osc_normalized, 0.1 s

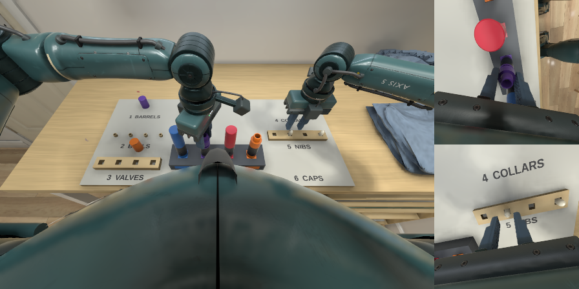R 436 -244 71, 0 0 -100, 0 -100 0, 26. L 344 35 128, 1 -1 -100, -90 43 -1, 28. Base. Head 0 57. Camera 99 0 481, 54 0 -84, 0 -100 0

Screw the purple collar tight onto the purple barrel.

[0.000, 0.000, 0.000, 0.000, 0.000, 0.000, 0.53, 0.001, 0.003, -0.002, -0.006, 0.010, -0.320, 1.00, 0.000, 0.000, 0.000, 0.000, 0.000]
